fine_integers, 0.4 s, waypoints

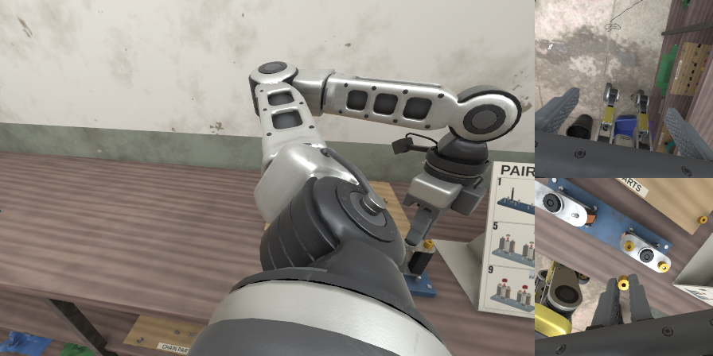R -119 -420 178, 0 1 -100, -65 -76 0, 14. L 451 110 357, 0 0 -100, 0 -100 0, 110. Base. Head -74 32. Camera 64 -87 458, 23 -82 -52, -96 -27 0
-11888,-41968,17784,-29398,10939,23,1373,45133,10951,35719,31405,24,19,11000,0,0,0,-12990,5500

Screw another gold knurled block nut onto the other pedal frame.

-11809,-41943,17787,-29398,10941,1,755,45109,11056,35718,31409,18,11,11000,1,1,2239,-12972,5499
